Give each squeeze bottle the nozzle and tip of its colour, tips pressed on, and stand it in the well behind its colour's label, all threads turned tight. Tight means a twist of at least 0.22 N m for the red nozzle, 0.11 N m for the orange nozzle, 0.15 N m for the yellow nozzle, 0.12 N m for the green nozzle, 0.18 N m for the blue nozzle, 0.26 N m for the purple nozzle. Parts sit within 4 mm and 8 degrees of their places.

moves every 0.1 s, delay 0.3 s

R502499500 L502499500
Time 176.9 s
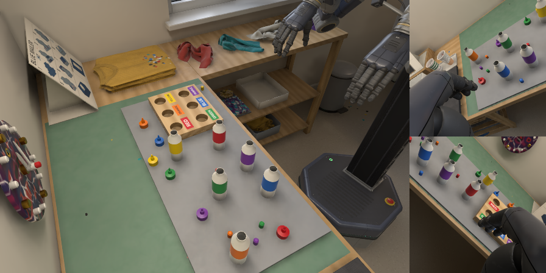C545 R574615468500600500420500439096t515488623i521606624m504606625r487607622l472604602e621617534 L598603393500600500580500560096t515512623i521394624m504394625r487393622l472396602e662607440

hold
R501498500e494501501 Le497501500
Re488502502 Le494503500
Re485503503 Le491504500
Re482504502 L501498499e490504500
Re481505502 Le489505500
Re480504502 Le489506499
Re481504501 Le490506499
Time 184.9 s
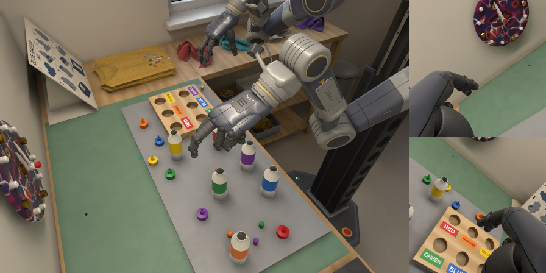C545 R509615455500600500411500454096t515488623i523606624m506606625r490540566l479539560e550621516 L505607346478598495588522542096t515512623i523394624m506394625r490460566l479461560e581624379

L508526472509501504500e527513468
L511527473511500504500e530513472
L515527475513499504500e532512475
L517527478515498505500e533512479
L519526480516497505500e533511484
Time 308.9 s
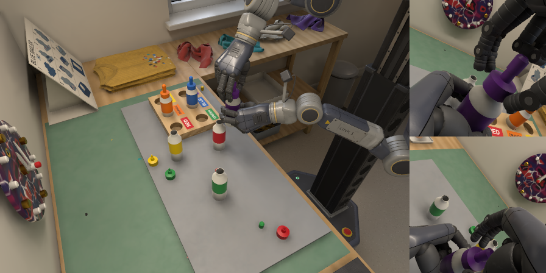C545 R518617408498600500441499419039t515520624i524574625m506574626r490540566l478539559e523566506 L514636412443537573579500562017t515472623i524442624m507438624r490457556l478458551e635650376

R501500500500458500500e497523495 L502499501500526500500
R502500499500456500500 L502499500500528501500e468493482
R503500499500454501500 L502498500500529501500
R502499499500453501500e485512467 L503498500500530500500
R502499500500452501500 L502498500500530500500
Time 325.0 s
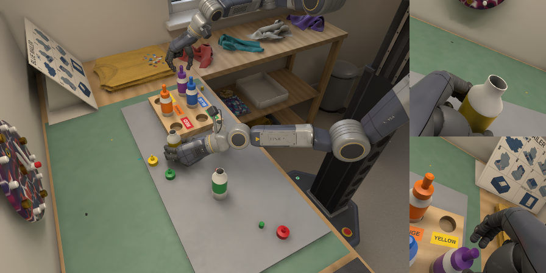C545 R474639482497600499401497486037t516520624i524573625m506573625r490540562l478540556e561597538 L469668404436550559568500573027t515477625i523437625m507434626r490460566l478461559e597638380

R515503512500461500500r500500502 Lt501485497i499503498m500506498r500500497l501499498
R515510512500459500500 Lt501481496i498507498m499509497
R515514511501458500500l501500501 Lt500490498i499504499m499506498r500500497l501499497
R515516510501458500500e487508493 L501500499i499505499m499507498r500500497
R516518510501459500500e484504493 Ll500500498
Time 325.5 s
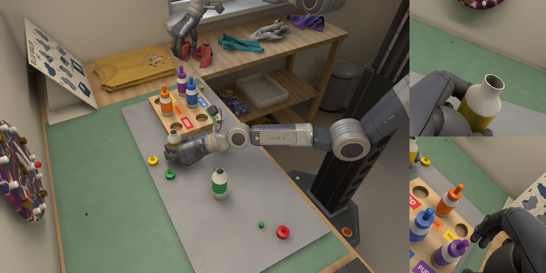C545 R480630488499600498426498433037t516520624i524573625m506573625r490540566l478539559e566592541 L469668404436550559568500573022t516474624i523439625m507434625r490460564l479461558e597638381

R516521510501459500500e481504491 Lm500506498r500500497l500500498
R515524510501460501500e479502490 L501496500
R514527510501461501500e479501489 L502493499t500491498i500503499r500499497l500499498
R513531509501467500500e481504489 L506486496500505500500
R511534507501474500500e484507489 L511480494500510500500r500499498l500499498
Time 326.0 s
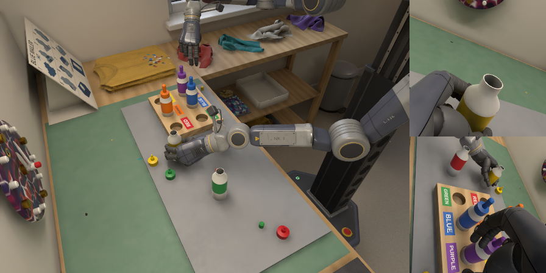C545 R488641494500600499495499400037t516520624i524573625m506573625r490540566l479539560e560597537 L469668404436550559568500573020t515473624i523441625m506436625r490459560l479460555e597638381

R508531505500481501500e488506491 L514478493501513500500t501490498i500504499m500506498r500499498l500499498
R504523502500490501500e493506493 L517480493501516500500t501489498
R502517501 L519482493500518500500t501487497i499505498m500507497r500499499
R502515500501499500500 L519484493500518499500
R502511500 L520483492500519499500t501487497i499507498m499509497e501488467
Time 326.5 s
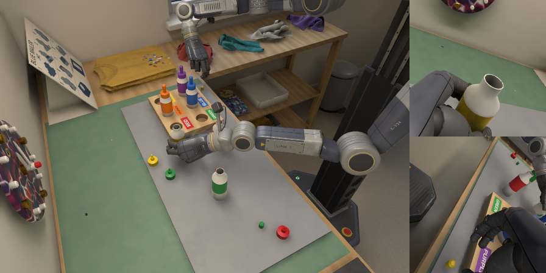C545 R493658498500600499544499410037t516520624i524573625m506573625r490540566l479539560e552600532 L474659402446550568578500562018t515472623i524441624m506437625r490458557l478459552e599639369

L522480490500522500500i499506499
L524477490500525501500
R501499499 L528474489500528500500
L531470487501532500500
L533468487501534500500
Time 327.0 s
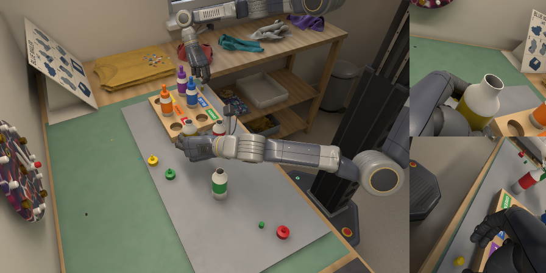C545 R493664498500600500546500411037t516520624i524573625m506573625r490540566l479539560e552603530 L486650398475550583596499529017t515471623i523442624m506437625r490457556l478458551e601634349

R501499500 L534468487500535500500
L534469488500535500500
L534469489501535500500
L530472491501530500500
L524477493500524500500
